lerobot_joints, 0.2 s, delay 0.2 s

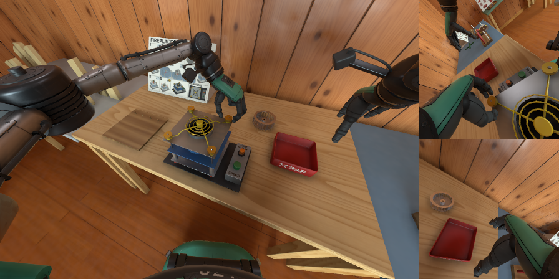R joints 84 81 -63 132 -120 97 -100, 441 -322 221, 0 0 -100, 82 -57 0, 96, tips 15 -12 123, 21 106 124, 4 106 125, -13 107 122, -28 104 102. L joints 96 21 -85 71 118 -73 -61, 527 -29 167, 2 0 -100, 28 96 1, 33, tips 14 -22 124, 24 -71 125, 7 -71 125, -10 -41 66, -21 -39 60. Torso joints 233. Base. Head 4 41. Camera 143 6 481, 65 5 -75, 7 -100 -1
{"right_j1.pos": 83.9, "right_j2.pos": 81.0, "right_j3.pos": -62.6, "right_j4.pos": 131.7, "right_j5.pos": -119.6, "right_j6.pos": 96.8, "right_j7.pos": -100.4, "right_grip.pos": 100, "right_thumb_x.pos": 15.0, "right_thumb_y.pos": -12.0, "right_thumb_z.pos": 123.1, "right_index_x.pos": 21.1, "right_index_y.pos": 105.6, "right_index_z.pos": 124.2, "right_middle_x.pos": 4.0, "right_middle_y.pos": 106.2, "right_middle_z.pos": 125.3, "right_ring_x.pos": -12.5, "right_ring_y.pos": 106.7, "right_ring_z.pos": 121.6, "right_little_x.pos": -28.1, "right_little_y.pos": 104.4, "right_little_z.pos": 102.2, "left_j1.pos": 96.3, "left_j2.pos": 21.0, "left_j3.pos": -85.4, "left_j4.pos": 70.9, "left_j5.pos": 118.1, "left_j6.pos": -72.8, "left_j7.pos": -60.5, "left_grip.pos": 35, "left_thumb_x.pos": 14.3, "left_thumb_y.pos": -22.3, "left_thumb_z.pos": 123.9, "left_index_x.pos": 23.8, "left_index_y.pos": -70.8, "left_index_z.pos": 125.0, "left_middle_x.pos": 6.7, "left_middle_y.pos": -70.8, "left_middle_z.pos": 125.1, "left_ring_x.pos": -9.9, "left_ring_y.pos": -40.7, "left_ring_z.pos": 66.4, "left_little_x.pos": -21.3, "left_little_y.pos": -38.9, "left_little_z.pos": 59.6, "t1.pos": 233.3, "forward.pos": 0.0, "left.pos": 0.0, "turn_left.pos": 0.0, "pan.pos": 4.0, "tilt.pos": 41.1}

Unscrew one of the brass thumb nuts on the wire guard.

{"right_j1.pos": 83.8, "right_j2.pos": 81.0, "right_j3.pos": -62.7, "right_j4.pos": 131.7, "right_j5.pos": -119.6, "right_j6.pos": 96.7, "right_j7.pos": -100.3, "right_grip.pos": 100, "right_thumb_x.pos": 14.9, "right_thumb_y.pos": -11.9, "right_thumb_z.pos": 123.1, "right_index_x.pos": 21.1, "right_index_y.pos": 105.6, "right_index_z.pos": 124.3, "right_middle_x.pos": 3.9, "right_middle_y.pos": 106.2, "right_middle_z.pos": 125.3, "right_ring_x.pos": -12.6, "right_ring_y.pos": 106.7, "right_ring_z.pos": 121.6, "right_little_x.pos": -28.2, "right_little_y.pos": 104.3, "right_little_z.pos": 102.2, "left_j1.pos": 96.8, "left_j2.pos": -2.9, "left_j3.pos": -83.4, "left_j4.pos": 33.1, "left_j5.pos": 118.3, "left_j6.pos": -106.8, "left_j7.pos": -109.8, "left_grip.pos": 35, "left_thumb_x.pos": 14.5, "left_thumb_y.pos": -22.3, "left_thumb_z.pos": 123.9, "left_index_x.pos": 23.8, "left_index_y.pos": -70.8, "left_index_z.pos": 125.0, "left_middle_x.pos": 6.7, "left_middle_y.pos": -70.7, "left_middle_z.pos": 125.1, "left_ring_x.pos": -10.0, "left_ring_y.pos": -40.8, "left_ring_z.pos": 66.3, "left_little_x.pos": -21.0, "left_little_y.pos": -38.8, "left_little_z.pos": 59.6, "t1.pos": 234.1, "forward.pos": 0.1, "left.pos": 0.0, "turn_left.pos": 0.0, "pan.pos": 4.0, "tilt.pos": 41.0}
